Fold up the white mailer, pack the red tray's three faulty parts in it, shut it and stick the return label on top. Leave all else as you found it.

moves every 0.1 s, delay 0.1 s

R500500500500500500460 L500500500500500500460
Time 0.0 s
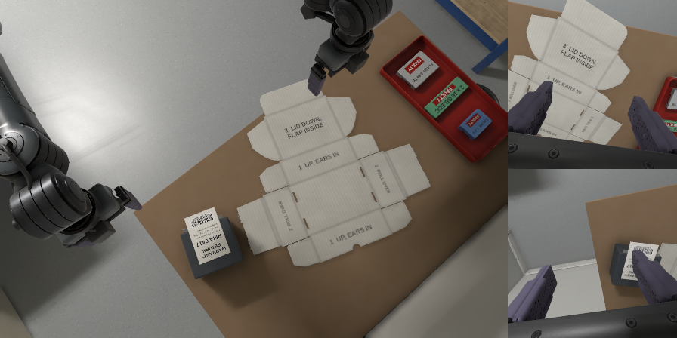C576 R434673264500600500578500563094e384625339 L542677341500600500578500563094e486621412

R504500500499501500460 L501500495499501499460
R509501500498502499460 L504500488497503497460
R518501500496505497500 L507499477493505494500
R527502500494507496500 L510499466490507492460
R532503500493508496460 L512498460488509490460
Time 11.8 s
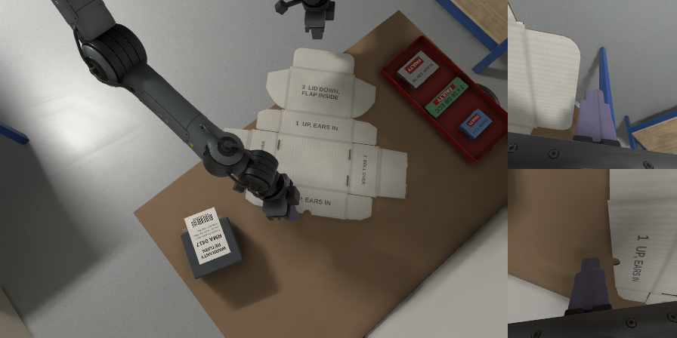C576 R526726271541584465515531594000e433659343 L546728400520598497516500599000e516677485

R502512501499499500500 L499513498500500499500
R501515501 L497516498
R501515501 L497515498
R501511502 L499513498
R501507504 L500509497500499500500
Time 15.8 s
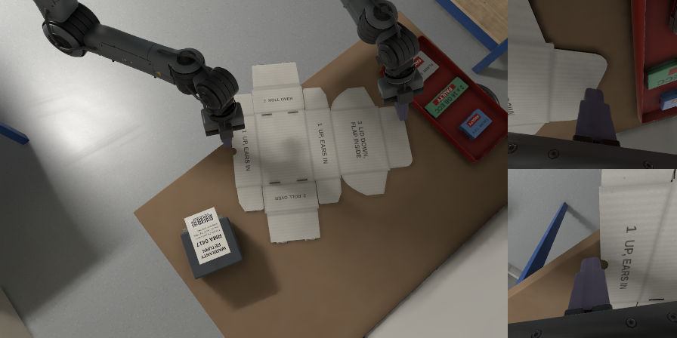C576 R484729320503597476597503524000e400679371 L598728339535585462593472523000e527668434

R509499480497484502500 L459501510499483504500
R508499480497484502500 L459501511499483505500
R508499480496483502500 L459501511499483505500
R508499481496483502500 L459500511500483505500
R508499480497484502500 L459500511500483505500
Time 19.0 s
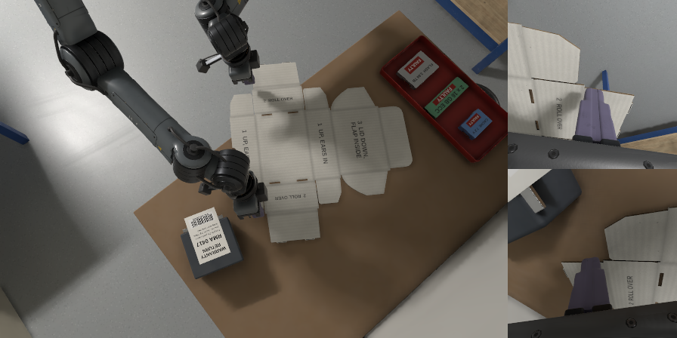C576 R504727273527592471493532594000e420665343 L497728365521598501494500600000e520672438

hold
R500500500499500500500
R500500500
hold
R500501500 L500501499
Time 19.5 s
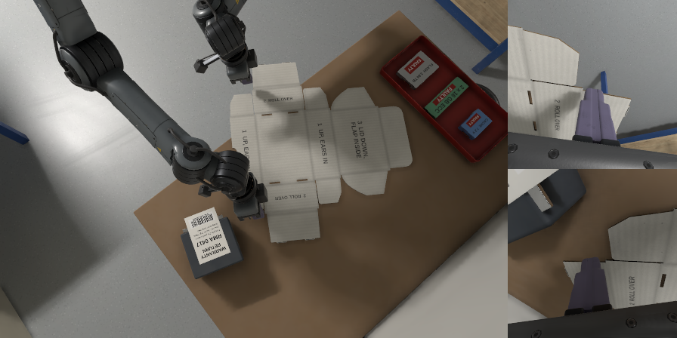C576 R504727273528591470493533594000e420664343 L497728365521598502492500600000e520672437

R501506500500499500500 L499506498
R501511500 L497512497
R501514500499499500500 L496515497500499500500
R500514501 L498515497
R500511502500499500500 L499512497
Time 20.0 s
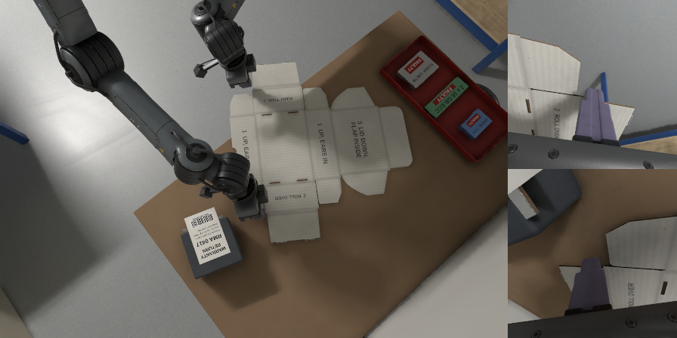C576 R504731273528591470492533594000e420664343 L496732364521598502491500600000e514674438

R500507504 L500508496
R500504506 L501504493
R499501508 L501501492
R497499507501501500500 L502498495500501500500
R494498504502503500500 L505495497500503500500
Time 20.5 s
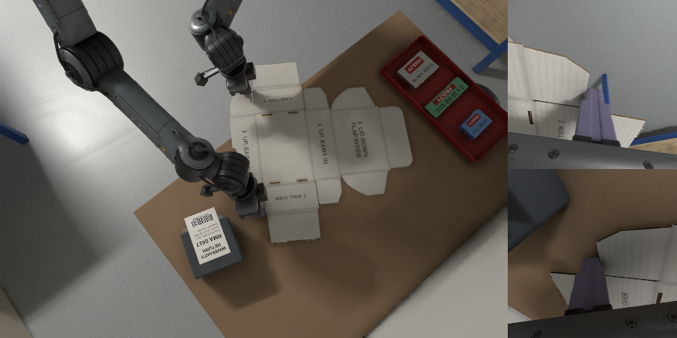C576 R504734275528591470491534594000e419665344 L496736361521598502491500600000e508675437

R489498502504508500500 L514493496499508500500
R485499504506512500500 L522495498499513500500
R486501512508513501500 L527498505499514500500
R489502519510514501500 L529499510499514500500
R493502525510514501500 L532498514499514500500
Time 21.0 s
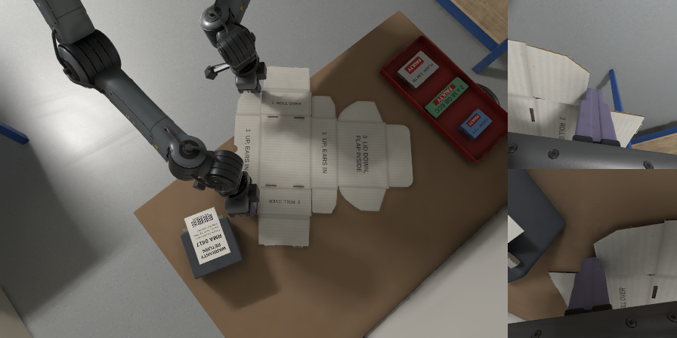C576 R498733276523593473507527596000e417667347 L504735362521598500508499600000e512676442

R494503529510514501500 L532498516499513500500
R495503532510514500500 L533499517499513500500
R494503534509514499500 L532499516499514500500
R493502535508514499500 L531499513499515500500
R492502536508515498500 L530498511499516500500
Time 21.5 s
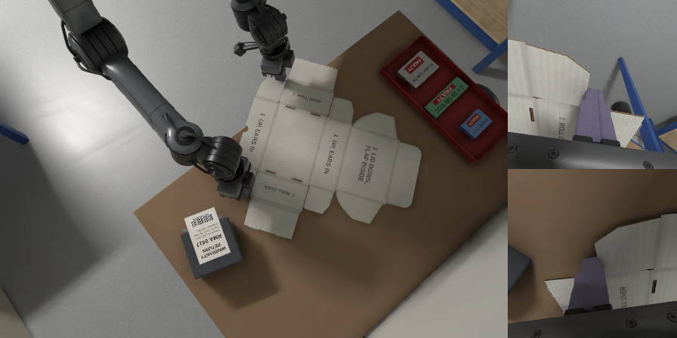C576 R494734290518597483532511594000e418673358 L522735372520598494532499595000e515679459

R491501535507516498500 L529498508498516500500
R490502535505516498500 L528499505498516500500
R489501534504516498500 L526499500499517500500
R489501533503516499500 L524499497499517500500
R491500531502516499500 L523498493499517500500
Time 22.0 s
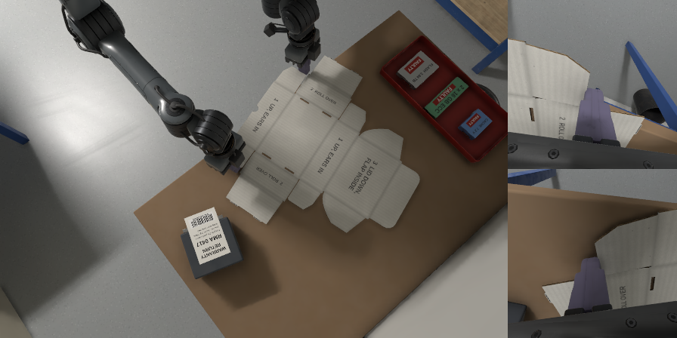C576 R487734307516598487559501581000e412679374 L538735377517598489559499581000e507680468

R491501529501515499500 L520499491499516500500
R493503523501512499500 L515501492499513500500
R496504517501509499500 L509503494499509501500
R499503510 L503503496499505501500
R501502504 L499502497
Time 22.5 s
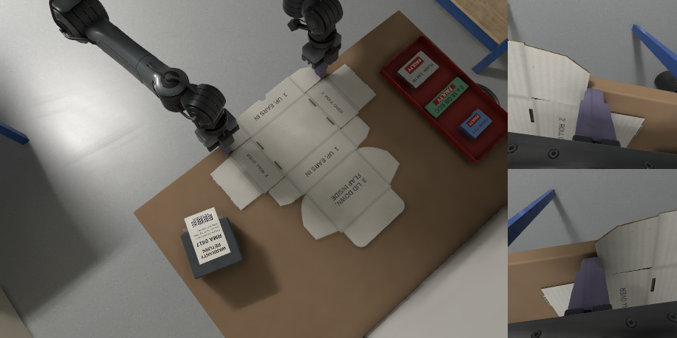C576 R482735319513598484577500564000e402680381 L549735374514598484577499564000e501681463

R502503503501500500500
hold
hold
R503499502500499499500
R504494503499499497500
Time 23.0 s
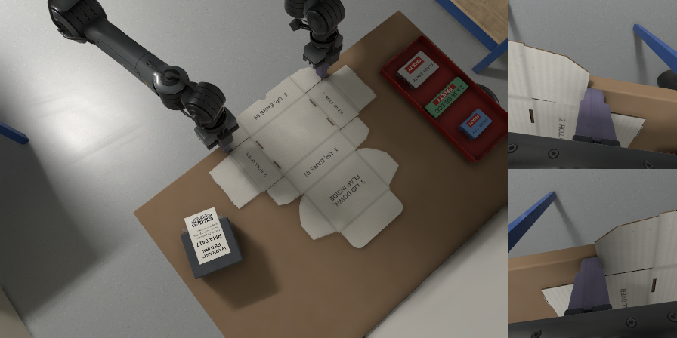C576 R482735319513598483578501563000e401680381 L549735374513598484578500563000e500681462

R506487503499499493500
R509482505500500489500
R511481507502500486500
R513483510502500484500
R516487513501501484500
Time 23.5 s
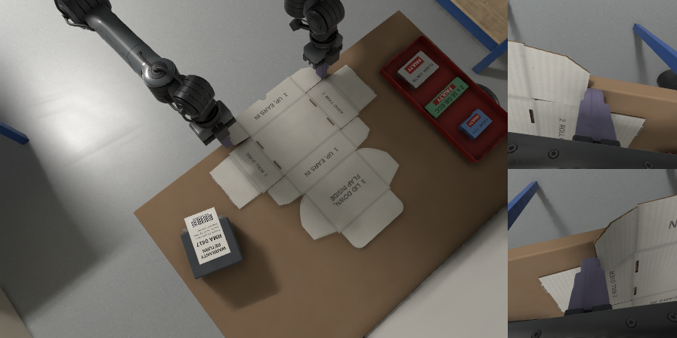C576 R484727321528594483577488563000e403681391 L549735374513598484578500563000e501681462

R518491515501501487500
R519496516500501491500
R518497514498501495500
R523503518499501498500
R528508523
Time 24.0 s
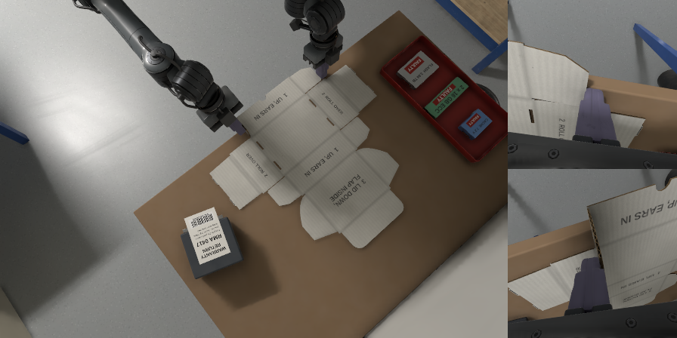C576 R494724329544588482575476562000e406680402 L549735374513598484578500563000e500681462

R528514523
R523518520e496501484
R514519512
R504517504
R500510500
